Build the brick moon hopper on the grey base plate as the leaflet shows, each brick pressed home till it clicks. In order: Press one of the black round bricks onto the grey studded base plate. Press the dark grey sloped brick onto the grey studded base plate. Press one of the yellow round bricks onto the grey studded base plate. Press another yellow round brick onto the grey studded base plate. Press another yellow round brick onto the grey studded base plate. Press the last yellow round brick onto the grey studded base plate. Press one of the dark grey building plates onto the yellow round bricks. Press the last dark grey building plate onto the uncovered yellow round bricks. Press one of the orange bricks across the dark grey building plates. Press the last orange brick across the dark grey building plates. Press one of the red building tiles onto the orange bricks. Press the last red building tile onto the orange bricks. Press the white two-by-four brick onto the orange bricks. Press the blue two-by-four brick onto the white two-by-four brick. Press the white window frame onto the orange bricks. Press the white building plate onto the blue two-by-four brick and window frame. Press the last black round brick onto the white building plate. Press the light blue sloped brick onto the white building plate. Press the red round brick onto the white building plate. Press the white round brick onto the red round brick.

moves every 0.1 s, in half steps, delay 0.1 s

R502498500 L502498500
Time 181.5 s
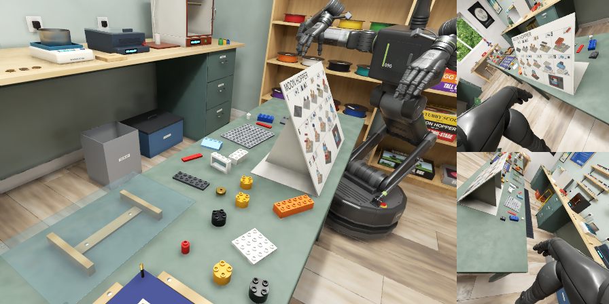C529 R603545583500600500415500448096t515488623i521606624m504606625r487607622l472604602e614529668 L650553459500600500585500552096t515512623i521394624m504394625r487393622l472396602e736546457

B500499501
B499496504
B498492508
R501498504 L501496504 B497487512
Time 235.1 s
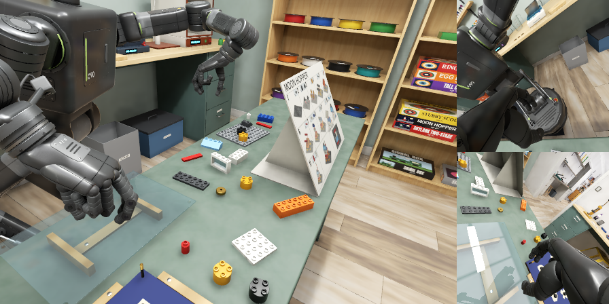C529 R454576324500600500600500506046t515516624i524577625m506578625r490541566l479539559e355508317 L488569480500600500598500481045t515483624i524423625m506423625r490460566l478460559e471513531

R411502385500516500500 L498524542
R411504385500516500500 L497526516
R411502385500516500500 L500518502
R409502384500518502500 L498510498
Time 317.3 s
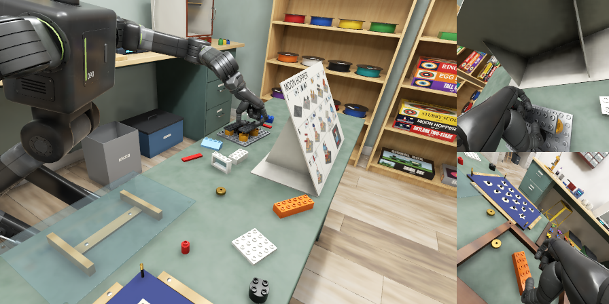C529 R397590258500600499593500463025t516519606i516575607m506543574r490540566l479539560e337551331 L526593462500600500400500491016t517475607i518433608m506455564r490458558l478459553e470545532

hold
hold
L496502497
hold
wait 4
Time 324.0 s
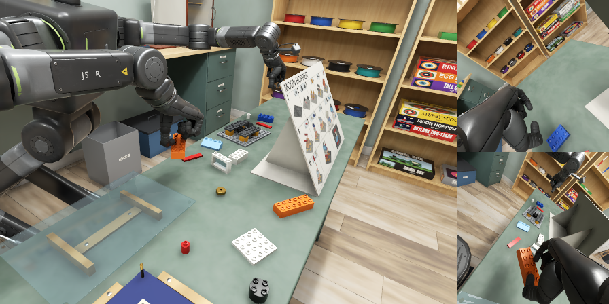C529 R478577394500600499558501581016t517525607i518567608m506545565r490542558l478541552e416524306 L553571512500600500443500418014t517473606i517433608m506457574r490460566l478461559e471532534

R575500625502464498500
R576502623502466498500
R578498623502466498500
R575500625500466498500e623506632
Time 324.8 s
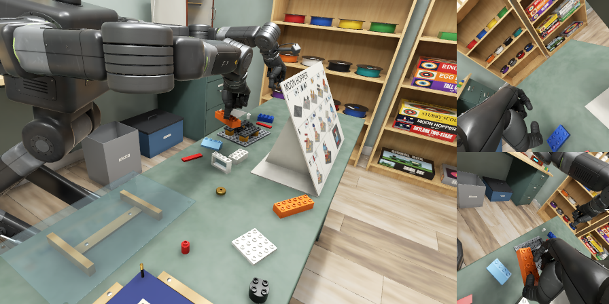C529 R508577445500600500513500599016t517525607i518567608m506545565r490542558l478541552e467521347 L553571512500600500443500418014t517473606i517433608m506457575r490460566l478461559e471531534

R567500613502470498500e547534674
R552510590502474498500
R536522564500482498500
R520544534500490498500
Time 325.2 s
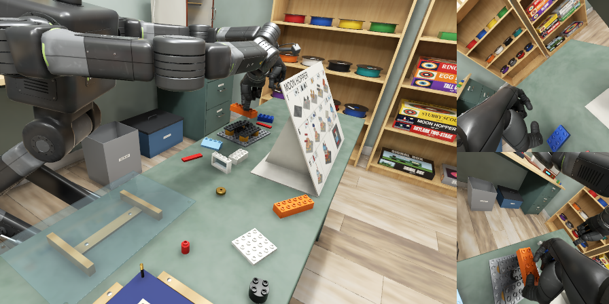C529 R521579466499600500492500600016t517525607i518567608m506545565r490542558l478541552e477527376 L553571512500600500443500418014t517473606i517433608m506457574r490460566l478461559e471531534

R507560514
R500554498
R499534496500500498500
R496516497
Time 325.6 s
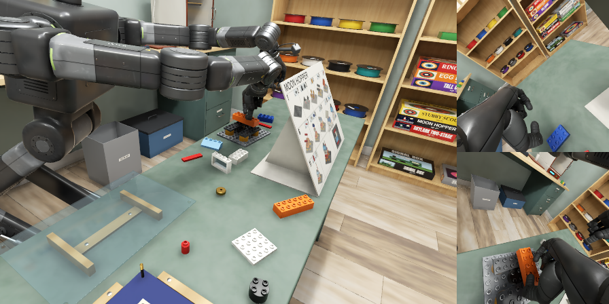C529 R523588469499600500489500599016t517525607i518567608m506545565r490542558l478541552e477534385 L553571512500600500443500418014t517473606i517433608m506457575r490460566l478461559e471531534

hold
hold
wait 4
R495500493
R498502491
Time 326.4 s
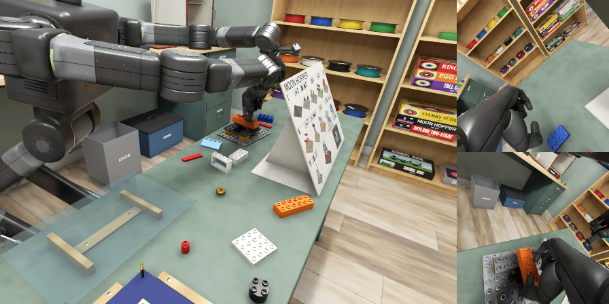C529 R523590470500600500489500599016t517525607i518567608m506545565r490542558l478541552e477536385 L553571512500600500443500418014t517473606i517433608m506457574r490460566l478461559e471531534

R497504493
hold
R495508497
R495510497
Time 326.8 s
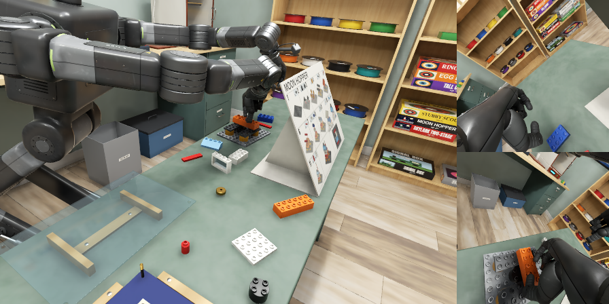C529 R524590469500600500489500599016t517525607i518567608m506545565r490542558l478541552e477536385 L553571512500600500443500418014t517473606i517433608m506457575r490460566l478461559e471531534

hold
hold
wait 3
R495506497
R495512497
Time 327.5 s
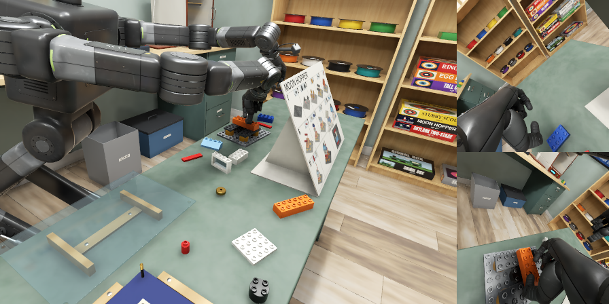C529 R523591469500600500489500599016t517525607i518567608m506545565r490542558l478541552e477537385 L553571512500600500443500418014t517473606i517433608m506457574r490460566l478461559e471531534

R495516497t499503498r500501499
R495520497
R495524497
R495528497
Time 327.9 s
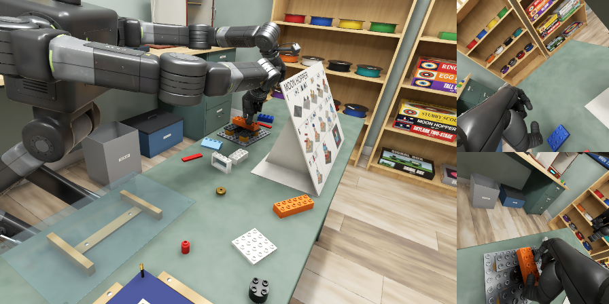C529 R524592469500600501490499599016t517525606i518568607m506545565r490542557l478541552e477537385 L553571512500600500443500418014t517473606i517433608m506457574r490460566l478461559e471531534

R495532497e498514532
R495532497
hold
hold
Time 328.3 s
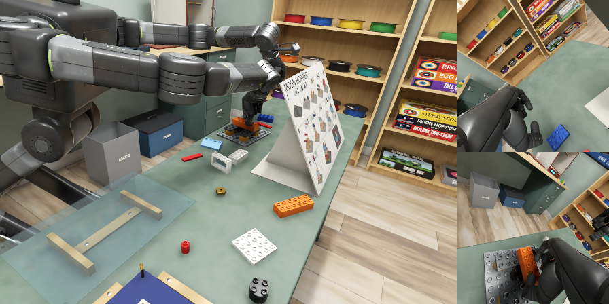C529 R524593469501600501490499599016t517525605i518568606m506545565r490542557l478541552e477537386 L553571512500600500443500418014t517473606i517433608m506457575r490460566l478461559e471531533

hold
R495530497
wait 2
R495516497t500502500i500497500
R495504497t499500500i500499500
R495500497t500499500i500501500
Rt500498500i500502500
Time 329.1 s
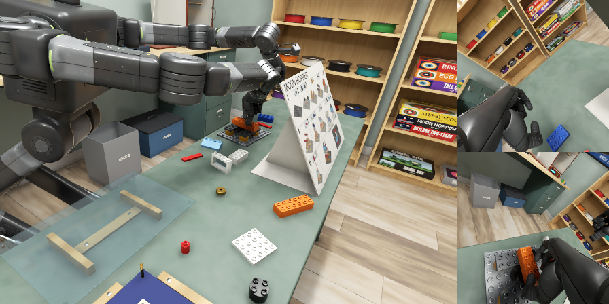C529 R524593469500600500489500599016t517525605i518568606m506545565r490542557l478541552e477537386 L553571512500600500443500418014t517473606i517433608m506457575r490460566l478461559e471532533

Rt500497500i500503500
R495496497
R495488497m500500501r500499501l500500501
R497476495t499499501i499501501m500499505r500498503
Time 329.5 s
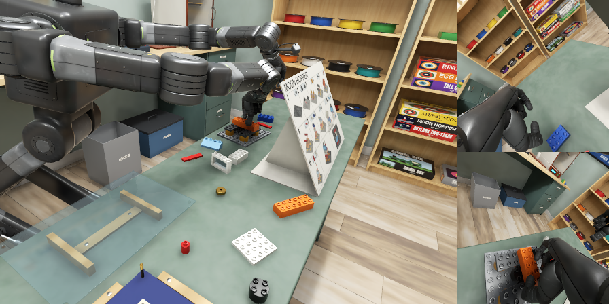C529 R523593469500600500489500599020t518522605i518571606m506545565r490542557l478541552e477537385 L553571512500600500443500418014t517473606i517433608m506457575r490460566l478461559e471531534

R499444485t499499501i499502502m500499507r500498507l501497503
R504408468t499498501i499503502m500500506l501497504e503452507
R517374434500502500500m500500504l501498503e500434488
R526358399500504500500t500498500r500500502l500500502e496430471
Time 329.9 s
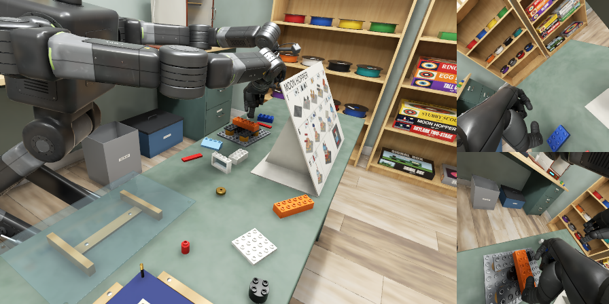C529 R524582467500600500489500599022t517521606i517573608m506544571r490540563l479538555e477531382 L553571512500600500443500418014t517473606i517433608m506457575r490460566l478461559e471531534

R532350370500506500500t500499500m500500502r500500502l500500502e489432461
R535352356500508500500m500500501e484432466
R533362352500512500500
R529378351500514502500l500501501
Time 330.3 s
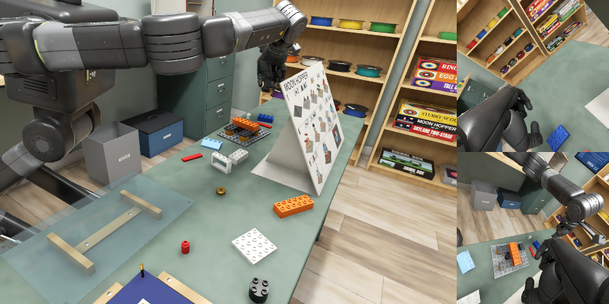C529 R531552443501600500493500600024t517519606i516574608m506544574r490540566l479538558e474516369 L553571512500600500443500418014t517473606i517433608m506457574r490460566l478461559e471531534

R528412349500518502500
R526448350500518502500l500501501e491474494
R524482348500522502500e494486489
R521496351500524500500e493494486
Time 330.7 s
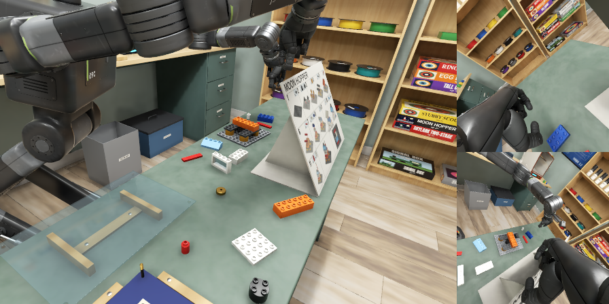C529 R538533414500600501505499600024t517519606i516574608m506544574r490540566l478539559e470508360 L553571512500600500443500418014t517473606i517433608m506457575r490460566l478461559e471531534

R519512351498526500500
R518528357498526500500
R513564380498524500500
R510600406500520500500
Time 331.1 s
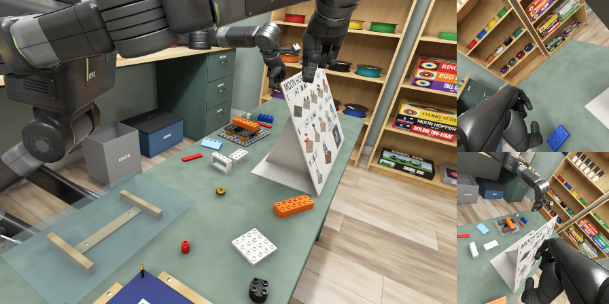C529 R544534384500600501522499598024t517519606i516574608m506544574r490540566l478539559e466509351 L553571512500600500443500418014t517473606i517433608m506457574r490460566l478461559e471531534

R505630442500512500500
R501646472e500566488
R497652493e503566496
R494650499e507568507
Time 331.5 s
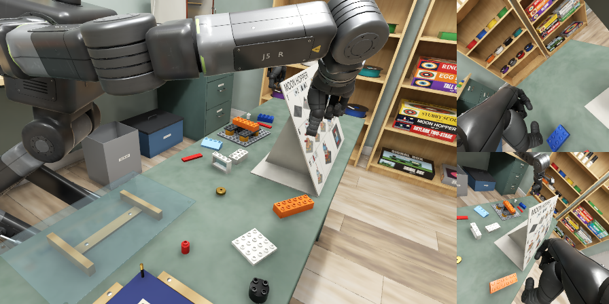C529 R546557371500600501531499595024t517519606i516574608m506544574r490540566l478539559e464521342 L553571512500600500443500418014t517473606i517433608m506457575r490460566l478461559e471532534

R494636501
R494618499
R494582499
R494544501
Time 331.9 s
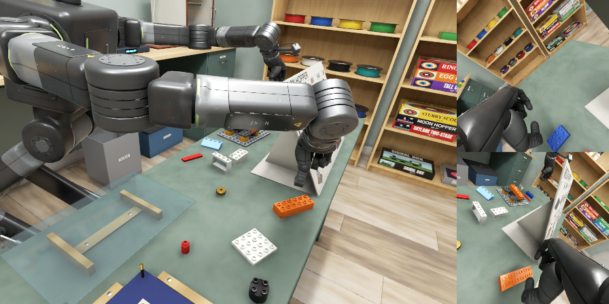C529 R546584370500600500531500595024t517519606i516574608m506544574r490540566l478539559e463534340 L553571512500600500443500418014t517473606i517433608m506457574r490460566l478461559e471531534

R494516501
hold
hold
hold
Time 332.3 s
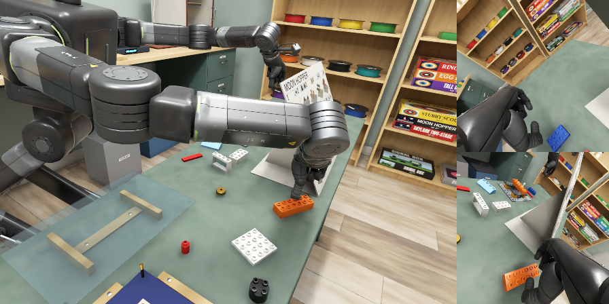C529 R546590370500600500531500595024t517519606i516574608m506544574r490540566l478539559e463537340 L553571512500600500443500418014t517473606i517433608m506457575r490460566l478461559e471531534

hold
hold
hold
R494500499
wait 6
R496502497
R499506496
R499514496500502500500
R499522496
R499528496
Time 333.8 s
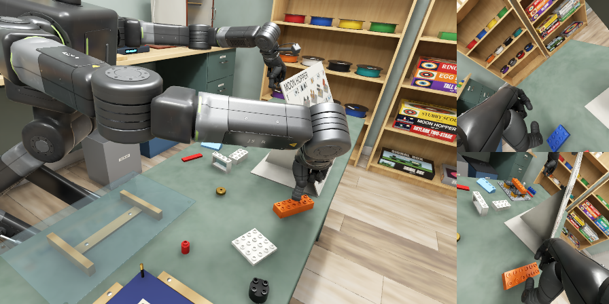C529 R547591370500600500531500595024t517519606i516574608m506544574r490540566l478539559e464537341 L553571512500600500443500418014t517473606i517433608m506457575r490460566l478461559e471531534

R498532498
R496534499
R492530498t500502500i500497500
R492522498t500504500i500495500
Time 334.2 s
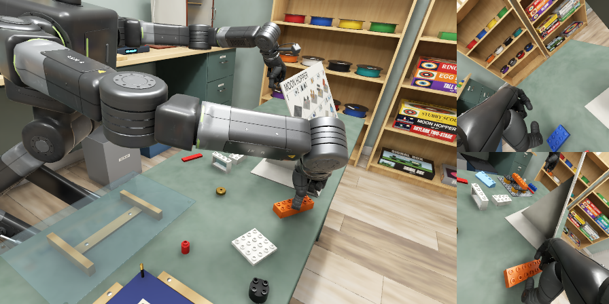C529 R547597369500600500532500595024t517519606i516574608m506544574r490540566l478539559e465540344 L553571512500600500443500418014t517473606i517433608m506457574r490460566l478461559e471531534

R494514499i500495500
Rt500503500i500495500
Rt501503500i501495500
Rt501503500i501495500
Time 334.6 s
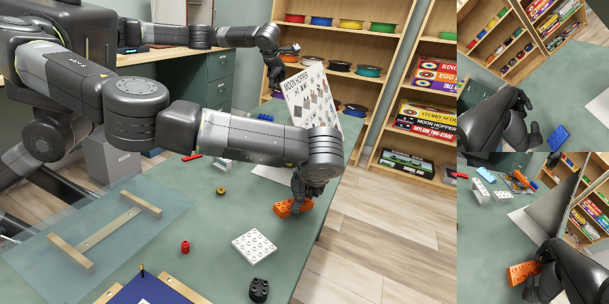C529 R547600369500600500532500595018t517523606i517569608m506544574r490540566l478539559e465542345 L553571512500600500443500418014t517473606i517433608m506457575r490460566l478461559e471531534

Ri501495500
Rt500500499i500498498
Rt500503498i501496497m500500497r500500497l501500498
hold
Rt500504499i501495499m500500497r500500497l501500497
